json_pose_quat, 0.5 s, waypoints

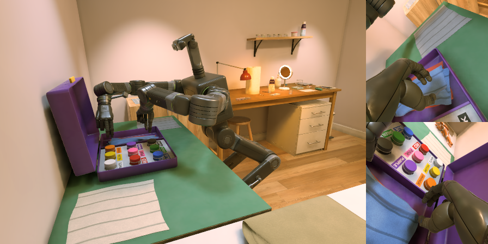R 597 112 83, 7 0 -100, 0 100 0, 28, tips 15 25 124, 24 68 125, 6 68 125, -10 40 66, -21 39 60. L 410 122 82, 6 0 -100, 0 100 0, 28, tips 15 -25 124, 23 -68 125, 6 -69 125, -10 -40 66, -21 -39 59. Base. Camera 545 1149 440, -28 -91 -31, -95 31 -4
{"right": {"position": [0.597, 0.112, 0.083], "rotation": [0.033, -0.001, 0.999, 0.000], "gripper": 0.028, "thumb": [0.015, 0.025, 0.124], "index": [0.024, 0.068, 0.125], "middle": [0.006, 0.068, 0.125], "ring": [-0.010, 0.040, 0.066], "little": [-0.021, 0.039, 0.060]}, "left": {"position": [0.410, 0.122, 0.082], "rotation": [0.029, -0.002, 1.000, 0.000], "gripper": 0.028, "thumb": [0.015, -0.025, 0.124], "index": [0.023, -0.068, 0.125], "middle": [0.006, -0.069, 0.125], "ring": [-0.010, -0.040, 0.066], "little": [-0.021, -0.039, 0.059]}, "base": [0.000, 0.000, 0.000]}

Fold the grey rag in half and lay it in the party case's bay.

{"right": {"position": [0.593, 0.093, 0.090], "rotation": [0.041, -0.002, 0.999, 0.001], "gripper": 0.057, "thumb": [0.015, 0.009, 0.124], "index": [0.024, 0.085, 0.125], "middle": [0.007, 0.085, 0.125], "ring": [-0.010, 0.041, 0.065], "little": [-0.022, 0.040, 0.058]}, "left": {"position": [0.407, 0.101, 0.090], "rotation": [0.016, 0.002, 1.000, -0.002], "gripper": 0.057, "thumb": [0.015, -0.009, 0.124], "index": [0.023, -0.085, 0.125], "middle": [0.006, -0.086, 0.125], "ring": [-0.010, -0.041, 0.066], "little": [-0.022, -0.039, 0.059]}, "base": [0.000, -0.001, 0.000]}
